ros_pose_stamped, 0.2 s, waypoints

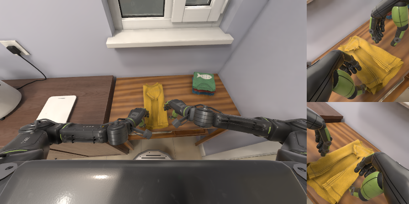R 356 -84 70, 7 25 -96, 91 39 17, 33, tips 15 23 124, 21 71 125, 4 71 125, -13 72 122, -27 74 109. L 316 43 60, 11 -23 -97, -96 21 -17, 34, tips 15 -22 124, 21 -71 126, 4 -71 126, -12 -71 121, -28 -74 109. Base. Head 0 57. Camera 91 0 598, 54 0 -84, 0 -100 0
right_pose: {position: {x: 0.3559, y: -0.0835, z: 0.0697}, orientation: {x: -0.538, y: -0.832, z: -0.127, w: 0.038}}
right_gripper: {position: 0.0332}
right_thumb: {thumb_x: 0.0149, thumb_y: 0.0229, thumb_z: 0.1243}
right_index: {index_x: 0.0211, index_y: 0.0713, index_z: 0.1254}
right_middle: {middle_x: 0.0036, middle_y: 0.0708, middle_z: 0.1252}
right_ring: {ring_x: -0.0127, ring_y: 0.0717, ring_z: 0.1215}
right_little: {little_x: -0.0274, little_y: 0.0739, little_z: 0.1094}
left_pose: {position: {x: 0.3160, y: 0.0426, z: 0.0604}, orientation: {x: 0.614, y: -0.778, z: 0.129, w: 0.028}}
left_gripper: {position: 0.0337}
left_thumb: {thumb_x: 0.0147, thumb_y: -0.0224, thumb_z: 0.1245}
left_index: {index_x: 0.0212, index_y: -0.0711, index_z: 0.1257}
left_middle: {middle_x: 0.0037, middle_y: -0.0712, middle_z: 0.1256}
left_ring: {ring_x: -0.0125, ring_y: -0.0712, ring_z: 0.1213}
left_little: {little_x: -0.0280, little_y: -0.0740, little_z: 0.1095}
base: {forward: 0.0000, left: 0.0000, turn_left: 0.000}
head: {pan: 0.001, tilt: 1.002}

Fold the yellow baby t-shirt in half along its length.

right_pose: {position: {x: 0.3385, y: -0.0839, z: 0.0602}, orientation: {x: -0.553, y: -0.822, z: -0.129, w: 0.042}}
right_gripper: {position: 0.0326}
right_thumb: {thumb_x: 0.0148, thumb_y: 0.0231, thumb_z: 0.1243}
right_index: {index_x: 0.0211, index_y: 0.0712, index_z: 0.1254}
right_middle: {middle_x: 0.0035, middle_y: 0.0708, middle_z: 0.1253}
right_ring: {ring_x: -0.0126, ring_y: 0.0718, ring_z: 0.1215}
right_little: {little_x: -0.0272, little_y: 0.0741, little_z: 0.1094}
left_pose: {position: {x: 0.3113, y: 0.0396, z: 0.0554}, orientation: {x: 0.628, y: -0.767, z: 0.132, w: 0.029}}
left_thumb: {thumb_x: 0.0148, thumb_y: -0.0217, thumb_z: 0.1245}
left_index: {index_x: 0.0211, index_y: -0.0712, index_z: 0.1257}
left_middle: {middle_x: 0.0037, middle_y: -0.0711, middle_z: 0.1256}
left_ring: {ring_x: -0.0125, ring_y: -0.0712, ring_z: 0.1214}
left_little: {little_x: -0.0278, little_y: -0.0742, little_z: 0.1095}
base: {forward: -0.0002, left: 0.0000, turn_left: 0.000}
